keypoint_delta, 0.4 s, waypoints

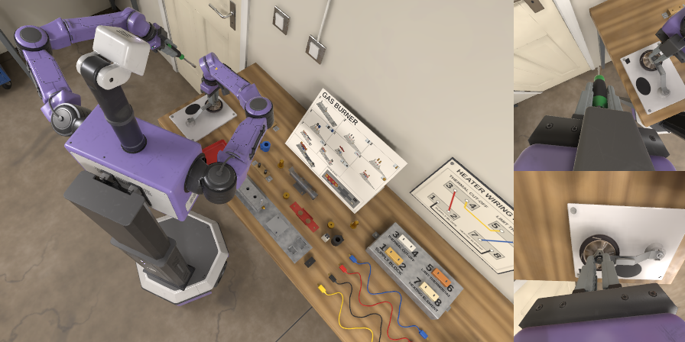R -115 1173 937, 0 100 0, -60 0 -80, 15. L -285 1039 1079, 54 82 20, 12 16 -98, 25. Base. Camera 1250, 6 89 45, 100 -7 0

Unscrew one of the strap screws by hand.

R500500500496499494505499507 L500500500497497515501502484 B500500500
